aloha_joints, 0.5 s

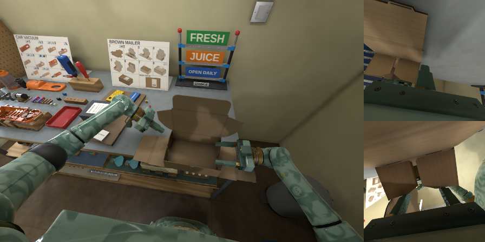R joints 14 33 -22 96 137 -79 115, 404 -104 858, 3 99 -14, -100 3 1, 70. L joints 45 38 -43 80 120 -88 132, 506 164 824, -4 -72 -69, 100 -5 -1, 0. Torso joints 304. Base. Head 8 50. Camera 154 11 1336, 64 9 -77, 14 -99 0
[0.789, 0.658, -0.753, 1.400, 2.091, -1.531, 2.298, 0.00, 0.246, 0.569, -0.382, 1.670, 2.390, -1.383, 1.999, 0.64, 0.304, 0.000, 0.000, 0.000, 0.140, 0.874]

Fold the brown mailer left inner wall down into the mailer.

[0.753, 0.636, -0.750, 1.353, 2.061, -1.496, 2.232, 0.00, 0.247, 0.566, -0.385, 1.660, 2.387, -1.386, 1.997, 0.64, 0.304, 0.000, 0.000, 0.000, 0.141, 0.874]
